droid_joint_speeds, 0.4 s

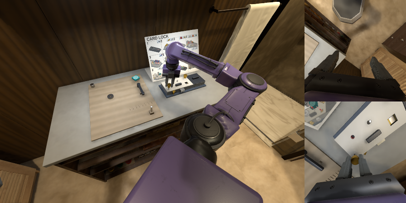R joints 88 109 98 109 -47 -118 -78, 337 -556 86, 0 1 -100, -88 -48 0, 24. L joints 148 49 57 115 93 109 -160, 408 190 228, 0 0 -100, 0 100 0, 94. Torso joints 697. Base. Head -53 49. Camera 97 -62 550, 39 -52 -76, -80 -60 0

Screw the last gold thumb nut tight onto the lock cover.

[0.01, 0.01, -0.08, 0.01, -0.08, 0.10, -0.06, 1.00, 0.00, 0.00, 0.00, 0.00, 0.00, 0.00, 0.00, 0.00, 0.000, 0.000, 0.000, 0.000, 0.00, 0.00]
